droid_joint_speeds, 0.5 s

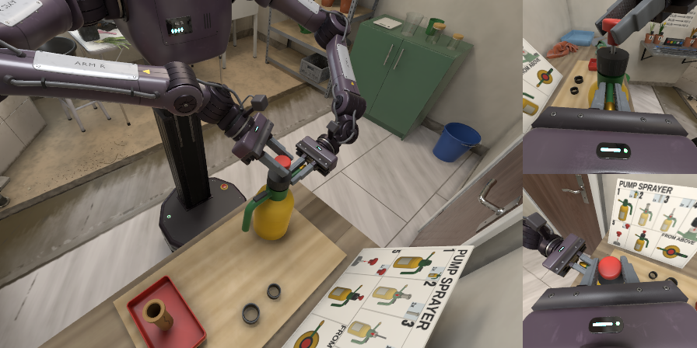R joints 91 44 -108 120 -23 -37 -72, 536 -1 298, 67 47 -57, 57 -82 0, 38. L joints 54 47 -79 82 -27 42 -139, 528 43 212, 5 -96 -26, -100 -5 0, 16. Torso joints 884. Base. Camera 801 -316 729, -48 44 -76, 62 78 7

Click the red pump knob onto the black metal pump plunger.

[0.00, 0.00, 0.00, 0.00, 0.00, 0.01, 0.00, 0.36, 0.00, 0.00, 0.00, 0.00, 0.00, 0.00, 0.00, 0.59, 0.000, 0.000, 0.000, 0.000]
